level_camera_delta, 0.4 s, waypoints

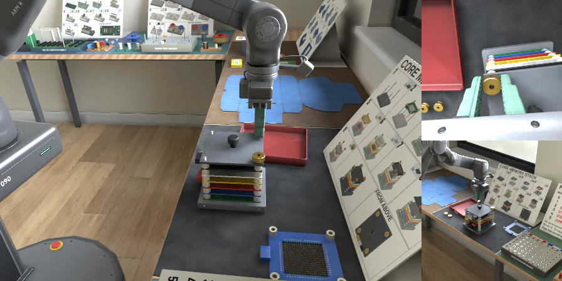R 95 362 667, 0 100 0, -17 0 -99, 24. Base. Camera 1241, -2 50 86, 100 4 0

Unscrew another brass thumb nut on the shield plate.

R500500500500527500515 B500500500
